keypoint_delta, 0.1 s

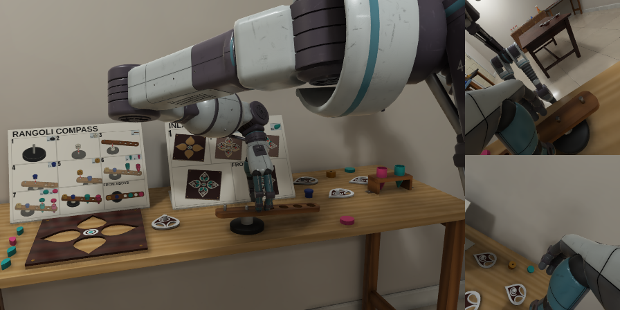R 489 209 1488, 0 100 0, -21 0 98, 62, tips 21 17 153, 33 99 155, 10 99 155. L 65 436 1174, 1 100 0, -27 0 96, 55, tips 22 -21 153, 34 -96 155, 9 -96 154. Base. Camera 514, -1 25 97, 100 2 0

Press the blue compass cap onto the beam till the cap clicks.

R501500500t500500500i500500500m500500500 L527476530501500506491500495t500501500i500499500m500499500 B500500500
